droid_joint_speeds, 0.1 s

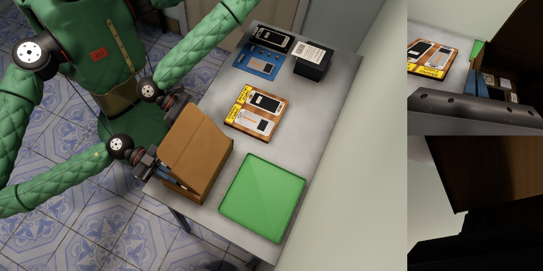R joints 69 56 -72 134 4 -58 78, 750 -143 112, 94 31 -12, -31 95 3, 2. L joints 119 24 -114 132 -130 103 128, 670 45 125, 84 33 -43, 38 -92 3, 2. Torso joints 458. Base. Camera 1064 -232 996, -37 26 -89, 66 75 -6

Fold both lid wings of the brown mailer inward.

[0.00, 0.00, 0.00, 0.01, 0.00, 0.00, 0.00, 1.00, 0.00, -0.01, 0.01, -0.02, 0.04, 0.01, -0.01, 1.00, 0.000, 0.000, 0.000, 0.00]
